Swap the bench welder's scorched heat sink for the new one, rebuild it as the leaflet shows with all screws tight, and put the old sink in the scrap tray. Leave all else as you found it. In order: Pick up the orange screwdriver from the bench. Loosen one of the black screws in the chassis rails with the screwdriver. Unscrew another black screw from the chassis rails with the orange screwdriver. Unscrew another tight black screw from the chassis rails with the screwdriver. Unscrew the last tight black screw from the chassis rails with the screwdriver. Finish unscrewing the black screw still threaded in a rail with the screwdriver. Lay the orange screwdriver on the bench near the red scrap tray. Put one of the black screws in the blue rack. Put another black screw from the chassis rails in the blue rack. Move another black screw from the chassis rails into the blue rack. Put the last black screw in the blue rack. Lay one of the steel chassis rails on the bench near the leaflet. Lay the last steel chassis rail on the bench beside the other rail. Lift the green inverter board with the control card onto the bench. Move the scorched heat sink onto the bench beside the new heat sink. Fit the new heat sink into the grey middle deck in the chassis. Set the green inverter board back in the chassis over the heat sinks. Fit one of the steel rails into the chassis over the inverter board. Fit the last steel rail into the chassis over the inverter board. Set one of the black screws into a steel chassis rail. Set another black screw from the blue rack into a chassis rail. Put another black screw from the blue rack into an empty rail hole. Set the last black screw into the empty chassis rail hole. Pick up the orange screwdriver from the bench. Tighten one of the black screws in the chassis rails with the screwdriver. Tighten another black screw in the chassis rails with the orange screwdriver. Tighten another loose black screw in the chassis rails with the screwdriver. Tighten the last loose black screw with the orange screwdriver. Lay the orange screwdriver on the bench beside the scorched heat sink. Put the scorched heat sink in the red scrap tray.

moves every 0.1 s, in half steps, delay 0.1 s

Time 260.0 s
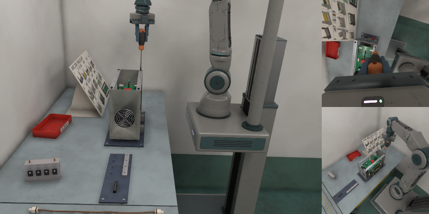C522 R480560610499600502585500553031e559496572

R499502502500400500500
R499504502500400500500
R498502499500400500500
R498502499500400500500
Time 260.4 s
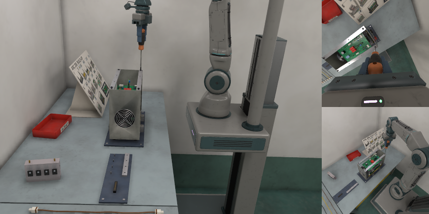C522 R480560610498600501526500597031e559496572

R498502499500400500500
R500502500499398502500
R499502502499398502500
R497502500500400500500
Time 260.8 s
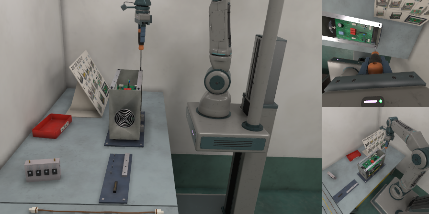C522 R480560610498600499444500583031e559496572

R497502498500400500500
R498502499500400500500
R498502499499400502500
R498502499499406502500
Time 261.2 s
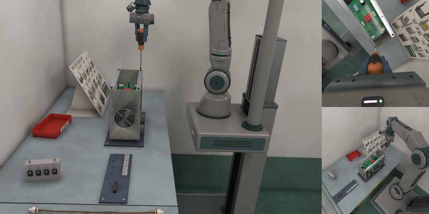C522 R480560611500600498402500522031e558496572

R498502499499440502500
hold
hold
hold
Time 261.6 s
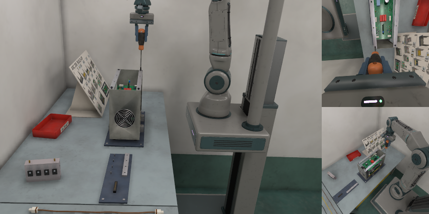C522 R480560611501600498400500495031e558496572

R498496496
R498490496
R500486497
R503486500499508502500
R502492501500542500500
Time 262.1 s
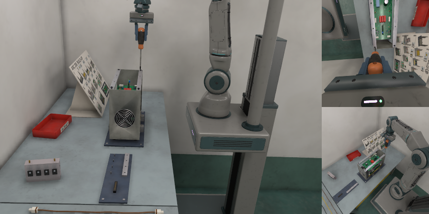C522 R480558610500600498400500498031e559496572

R500498503500578500500
R500500503500594500500
R502500501500598500500
R502500501501598498500
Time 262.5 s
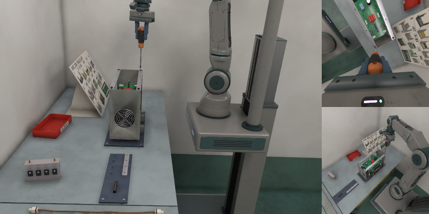C522 R480557610498600498414500551031e559496572

R502500501498598499500
R500500503500598500500
R500500503500598500500
R500500500500598500500
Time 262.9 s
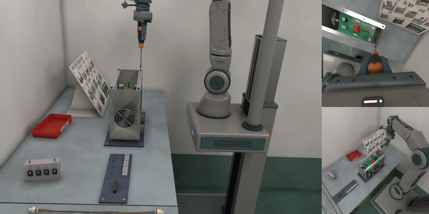C522 R480558611498600500471500596031e559496572

R501500498500598500500
R503498500500598500500
R502498501500598500500
R500500500500598500500
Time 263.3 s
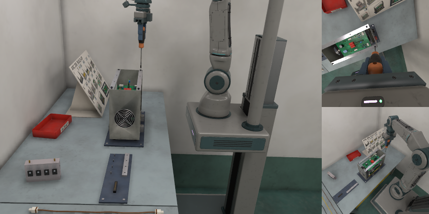C522 R480557610498600501543500590031e559496572

R501500498500598500500
R501500498500600500500
R500500500499600502500
R497500500499598502500
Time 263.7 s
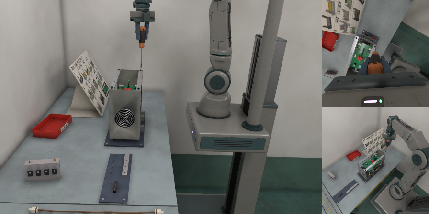C522 R480558610500600502593500536031e559496572

R500498500500598500500
R501498498500598500500
R501500498500598500500
R498500499500598500500
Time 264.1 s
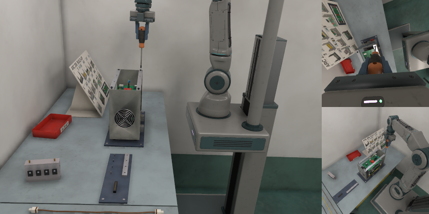C522 R480558610501600502593500464031e559496572

R498500499500598500500
R498500499500598500500
R500500500500598500500
R500500500500598500500
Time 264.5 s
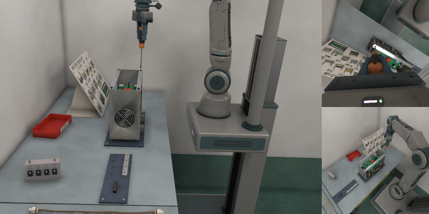C522 R480558610502600501545500410031e559496572

R500500500500592500500
R500498500500558500500
hold
R499500502500504500500
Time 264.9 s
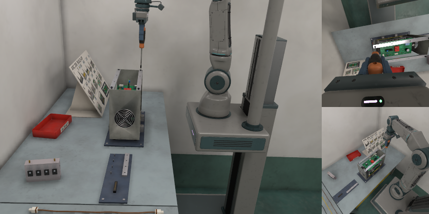C522 R480558610502600500493500400031e559496572

hold
R500500500
hold
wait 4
R500504500
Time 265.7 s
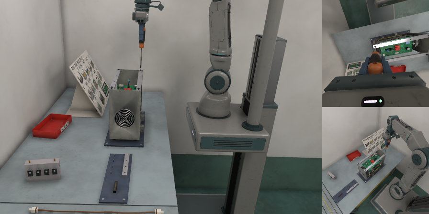C522 R479558610502600500492500400031e559496572

R500508500
R498508499
R497508500
R499506502
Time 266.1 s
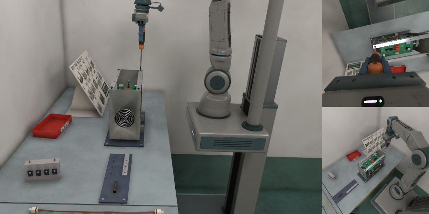C522 R479560610502600500492500400031e559496572

R500506500500498500500
R500504500500484500500
R502502501500470500500
R502502501500464500500
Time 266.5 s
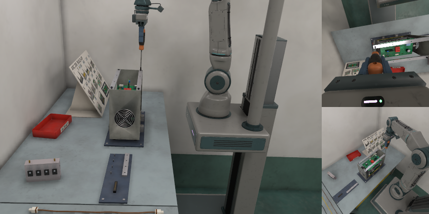C522 R479560610502600500507500400031e558496572

R503502500500458500500
R503504500500436500500
R502504501500412500500
R502504501500402500500
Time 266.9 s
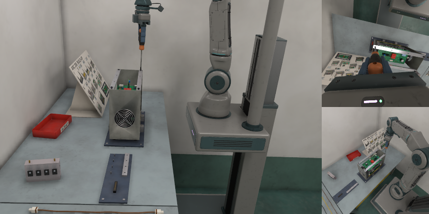C522 R480560610501600501557500418031e559496572

R502504501501400498500
R502502501501398498500
R500502503501398498500
R500504503500398500500
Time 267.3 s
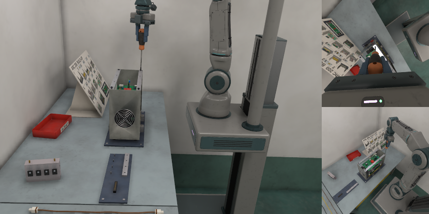C522 R480560610500600502595500470031e559496572

R500504503500400500500
R499504502501400498500
R499504502501400498500
R499504502500398500500
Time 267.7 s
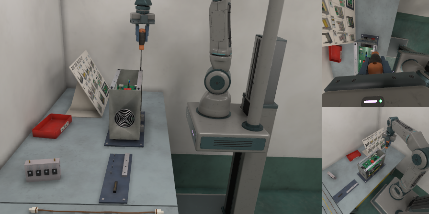C522 R480560610499600501585500552031e559496572

R500504503500398500500
R499504502502400501500
R497504500502400501500
R497502500500400500500
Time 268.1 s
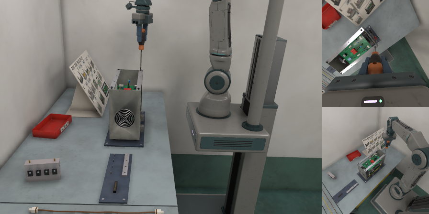C522 R480560610498600500535500594031e559496572

R496502502500398500500
R497502500502398501500
R499502502502400501500
R499502502502400501500
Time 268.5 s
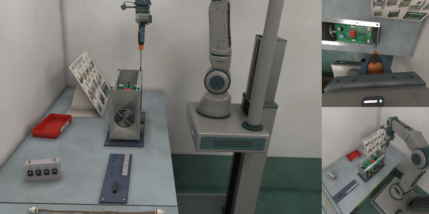C522 R480560611499600499452500588031e558496572

R499502502502400501500
R498502499502398501500
R498502499502398501500
R498502499500400500500
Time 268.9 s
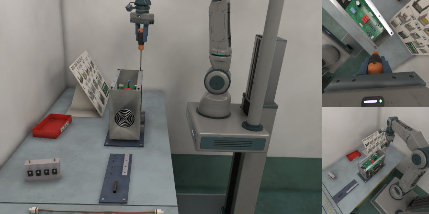C522 R480560611500600498405500531031e559496572

R498504499500406500500
R498504499499440502500
hold
hold
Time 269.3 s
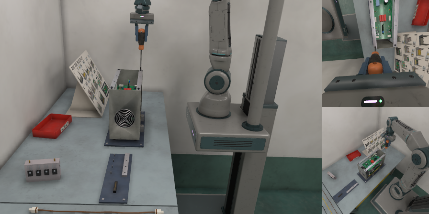C522 R480560611500600498400500495031e559496572

hold
R497498500
R497494500
R498488499
R498484499500506503500
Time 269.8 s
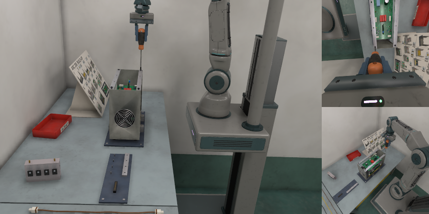C522 R479559611501600497400501496031e558496572

R500490500502542501500
R500498500500578500500
R500500500498594499500
R502498501498598499500
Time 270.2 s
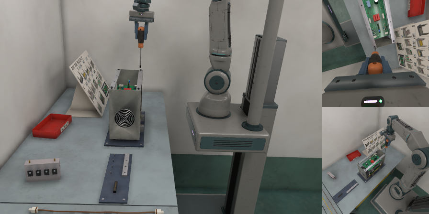C522 R479558610499600498406500534031e559496572

R500500500501598498500
R500500500501598498500
R500500500500598500500
R502498501500598500500
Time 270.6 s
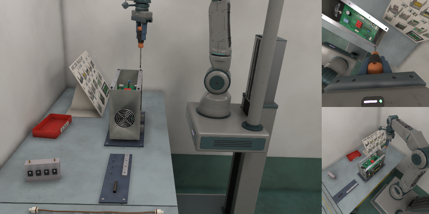C522 R480558610499600499454500589031e559496572

R502498501500598500500
R502498501500600500500
R501500498500600500500
R501500498500598500500
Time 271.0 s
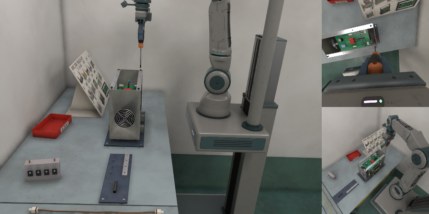C522 R480557610498600501527500596031e559496572

R501500498500598500500
R502498501500598500500
R502500501500598500500
R500500500500598500500
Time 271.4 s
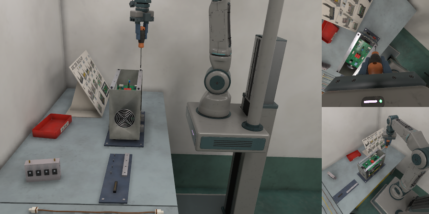C522 R480557610500600502589500545031e559496572

R501500498500598500500
R501500498500598500500
R501500498502598501500
R501500498502598501500
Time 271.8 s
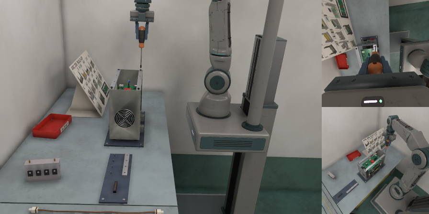C522 R480557610501600502598500482031e559496572

R501500498500598500500
R498500499500600500500
R497500500500600500500
R499500502500598500500
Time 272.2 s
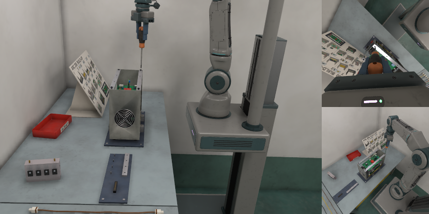C522 R479558610502600501560500420031e559496572

R500498500500598500500
R500498500500592500500
R500498500500558500500
hold
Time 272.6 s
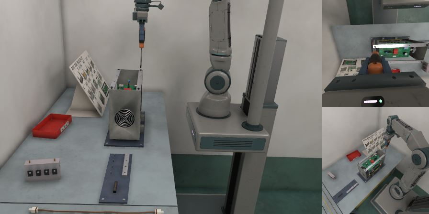C522 R479557610502600500494500400031e559496572

R500500500
hold
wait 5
R499502502
R499506502
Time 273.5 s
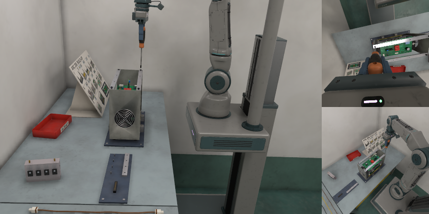C522 R479558610502600500493500400031e559496572

R500508500500502500500
R500508500
R500508500
R499506502500496500500
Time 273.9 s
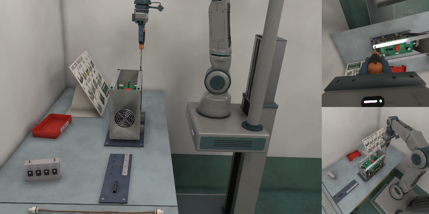C522 R479559610502600500492500400031e558496572

R500504500500484500500
R500502500499472502500
R500502500499464502500
R500504500500458500500
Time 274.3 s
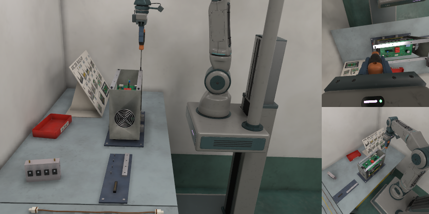C522 R479560610502600500507500400031e558496572

R500504500500434500500
R502504501500408500500
R503502500500396500500
R503502500500394500500
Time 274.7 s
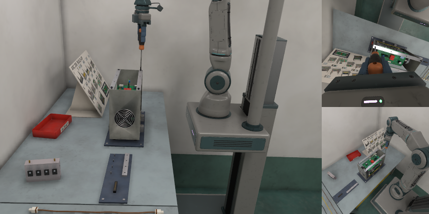C522 R479560610502600501558500419031e559496572

R502502501500394500500
R500502503500394500500
R499502502501394498500
R499502502501396498500
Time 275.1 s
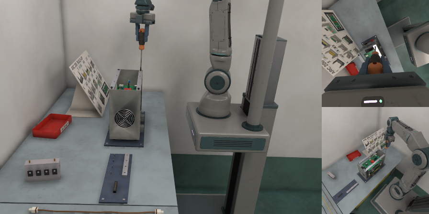C522 R480560610500600502600500495031e559496572

R499502502500396500500
R499502502500402500500
R499502502502438501500
R500504500502478501500
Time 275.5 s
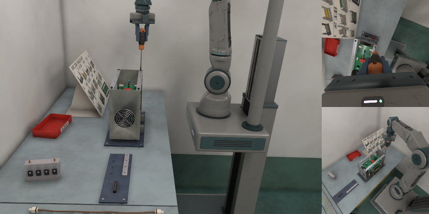C522 R480560610499600501584500555031e559496572

hold
hold
R499504502501476498500
R499502502501452498500
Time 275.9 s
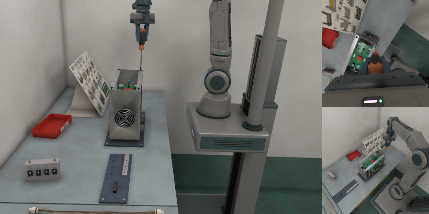C522 R480560610499600501577500564031e559496572

R499502502500446500500
R500502503500448500500
R499502502500468500500
hold
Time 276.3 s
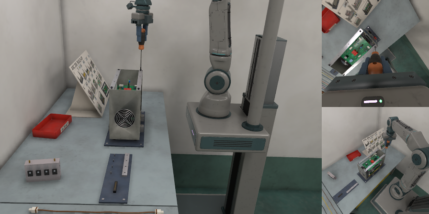C522 R480560610498600500551501586031e559496572

hold
R500502500502500501500
hold
hold
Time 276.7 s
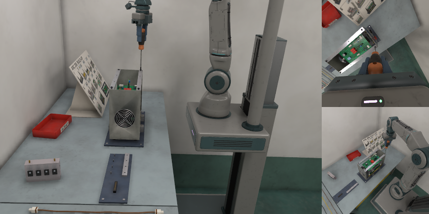C522 R480560610498600501550500587031e559496572

R499502502500478500500
R500502503500454500500
R499502502500444500500
R499502502502448501500
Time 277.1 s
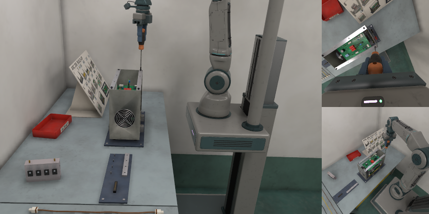C522 R480560610498600500529501596031e559496572

R497502500503468500500
R499502502502488501500
R499502502
hold
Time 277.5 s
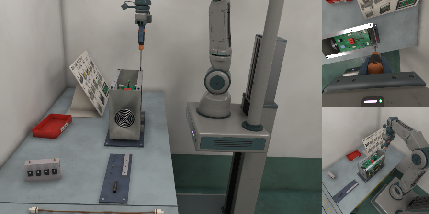C522 R480560610498600500509500600031e559496572

R499502502500498500500
R499502502500478500500
R500502500502456501500
R500502500502446501500
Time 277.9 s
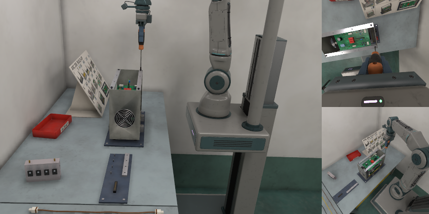C522 R480560610498600499497501600031e559496572

R497502500500448500500
R497502500500468500500
R499502502500488500500
R500502500
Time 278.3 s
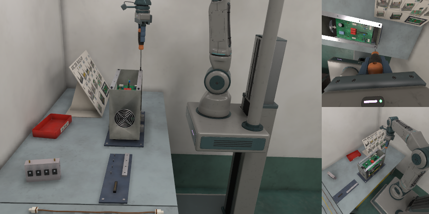C522 R480560611498600499467500594031e559496572

hold
R500502500500498500500
R500502500500478500500
R498502499500456500500
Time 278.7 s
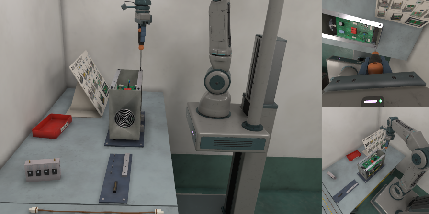C522 R480560611498600499463500593031e559496572

R498502499500446500500
R498502499500448500500
R500502500500468500500
R500502500500488500500
